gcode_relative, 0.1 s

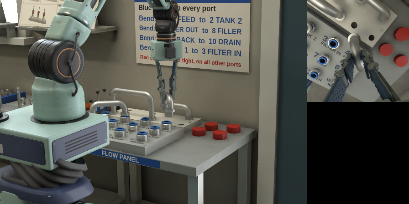R 546 -1 143, 0 0 -100, 76 -65 0, 20. Base. Camera -889 -911 527, 81 54 -24, 55 -83 -2

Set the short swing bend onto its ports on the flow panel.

G91 G1 X-13.8 Y-3.4 Z1.7 A0.0 B0.1 C-10.2 S0.0
